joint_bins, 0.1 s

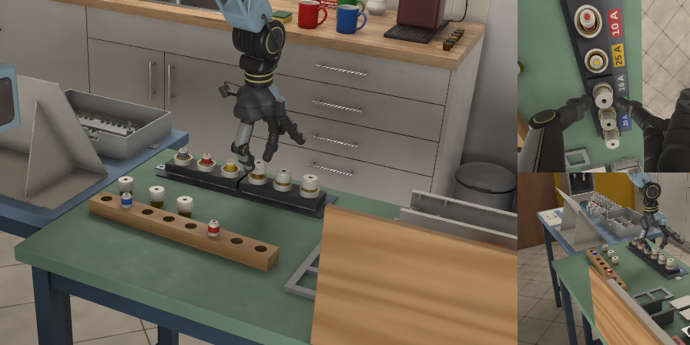R joints 3 69 -3 75 6 31 -1, 867 -66 88, 8 -1 -100, 99 -12 8, 40, tips 0 -32 175, 30 124 157, 0 31 178, -30 119 162. Torso joints 786. Camera -410 -792 742, 79 45 -43, 51 -86 5

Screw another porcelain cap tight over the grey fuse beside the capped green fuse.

136 128 139 128 116 129 97 67 128 128 128 128 128 128 128 128 128 128 128 128 128
